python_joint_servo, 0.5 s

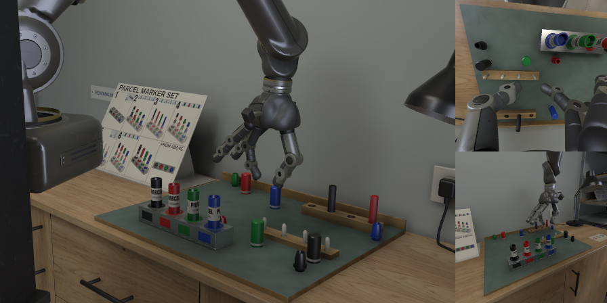R joints 37 33 -2 110 -3 46 -123, 466 -301 163, 2 8 -100, 42 91 8, 36, tips 0 -31 176, 30 121 160, 0 29 178, -30 118 162. Torso joints 861. Base. Camera -653 -564 480, 93 29 -23, 31 -95 2
arm.servo_j([0.643, 0.579, -0.043, 1.916, -0.052, 0.795, -2.151])
arm.gripper.move(0.036)
arm.move_thumb(0.000, -0.031, 0.176)
arm.move_index(0.030, 0.121, 0.160)
arm.move_middle(0.000, 0.029, 0.178)
arm.move_ring(-0.030, 0.118, 0.162)
torso.move(0.861)
base.move(0.000, 0.000, 0.000)

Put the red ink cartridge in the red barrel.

arm.servo_j([0.710, 0.822, -0.048, 1.489, -0.130, 1.004, -2.236])
arm.move_index(0.030, 0.125, 0.157)
arm.move_ring(-0.030, 0.124, 0.157)
